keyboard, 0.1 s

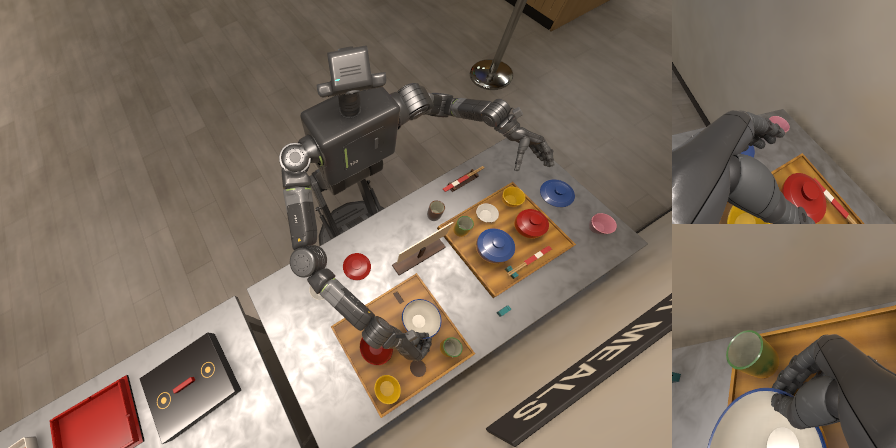R 194 1131 84, 66 60 45, 26 38 -89, 0, tips 15 41 124, 20 54 125, 4 56 124, -12 54 121, -28 53 110. L 589 963 627, 9 50 -86, -99 0 -11, 96, tips 15 10 124, 21 -103 125, 4 -103 125, -13 -104 122, -28 -102 103. Base. Camera 1215, -9 91 41, 100 10 0

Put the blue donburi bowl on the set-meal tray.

R> a1 f2
